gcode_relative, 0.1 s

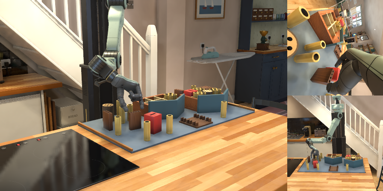R 591 -354 1043, 57 -15 -81, 25 97 0, 41, tips 20 16 149, 20 98 150, 8 52 89, -13 48 79. Base. Camera 1713 -1405 1494, -69 68 -25, 71 71 0

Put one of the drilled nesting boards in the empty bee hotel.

G91 G1 X1.9 Y-0.9 Z-5.5 A0.0 B0.0 C0.0 S40.9
M100 (index) 0.0 -1.3 0.0
